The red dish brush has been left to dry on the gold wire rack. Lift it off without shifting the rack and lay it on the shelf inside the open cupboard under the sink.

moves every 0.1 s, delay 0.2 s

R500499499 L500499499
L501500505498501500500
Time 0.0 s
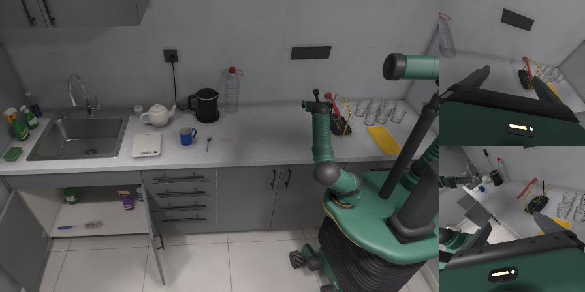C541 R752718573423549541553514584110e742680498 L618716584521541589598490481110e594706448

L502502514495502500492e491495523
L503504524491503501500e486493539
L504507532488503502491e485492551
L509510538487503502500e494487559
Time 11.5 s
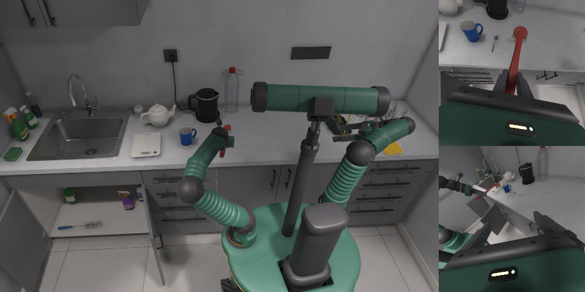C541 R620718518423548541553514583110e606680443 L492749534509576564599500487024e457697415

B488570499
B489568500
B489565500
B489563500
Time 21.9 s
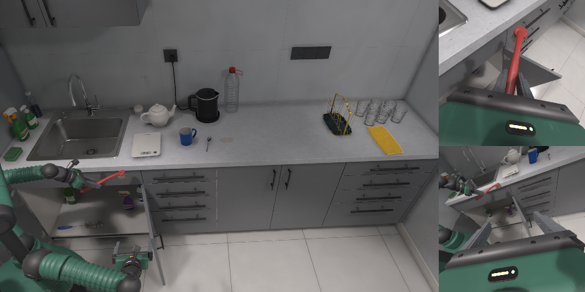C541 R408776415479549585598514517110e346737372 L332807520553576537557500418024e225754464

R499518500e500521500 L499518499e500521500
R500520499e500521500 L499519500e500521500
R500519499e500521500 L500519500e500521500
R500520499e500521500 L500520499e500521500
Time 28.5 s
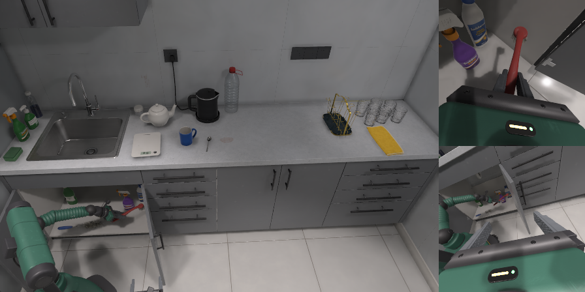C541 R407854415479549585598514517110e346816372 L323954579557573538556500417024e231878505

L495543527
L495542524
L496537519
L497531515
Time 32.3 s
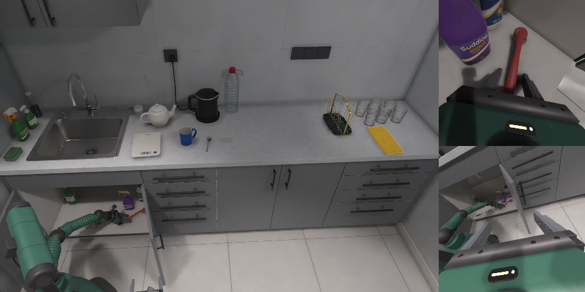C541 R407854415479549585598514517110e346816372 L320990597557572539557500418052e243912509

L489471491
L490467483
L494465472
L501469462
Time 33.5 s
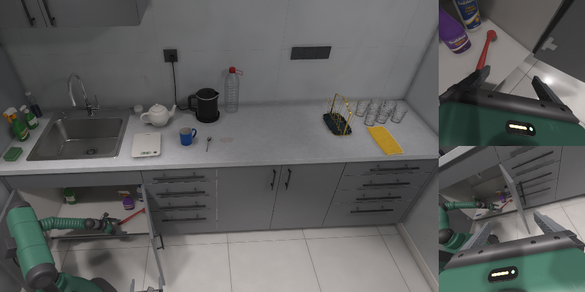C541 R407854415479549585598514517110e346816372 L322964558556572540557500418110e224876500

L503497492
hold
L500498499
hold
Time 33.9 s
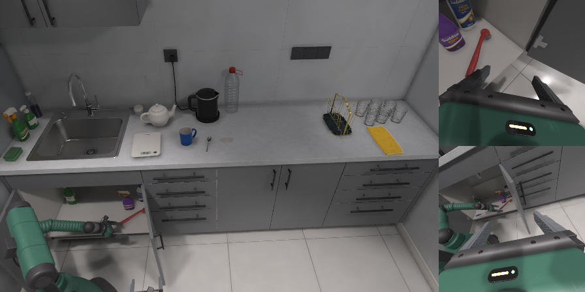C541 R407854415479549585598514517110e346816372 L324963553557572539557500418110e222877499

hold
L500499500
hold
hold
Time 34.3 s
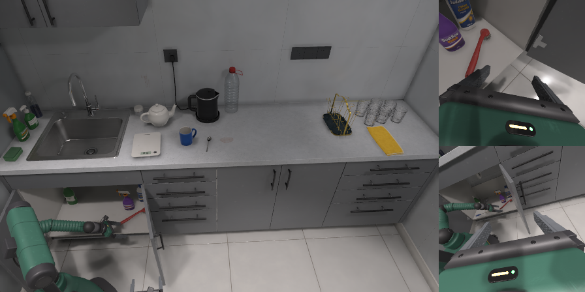C541 R407854415479549585598514517110e346816372 L324963553557572539557500418110e222877499

hold
hold
hold
hold
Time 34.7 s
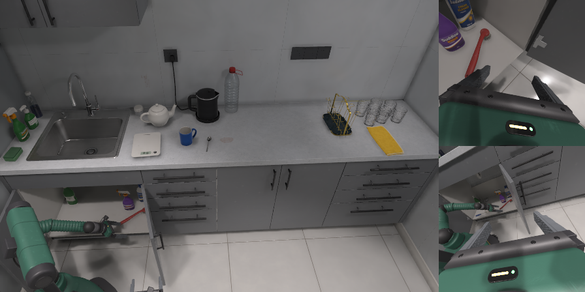C541 R407854415479549585598514517110e346816372 L324963553557572539557500418110e222877499

hold
hold
hold
hold
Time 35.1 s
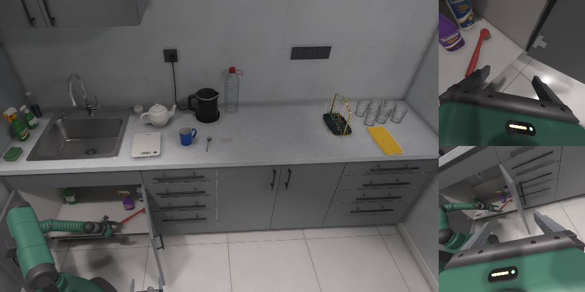C541 R407854415479549585598514517110e346816372 L324963553557572539557500418110e222877499

done
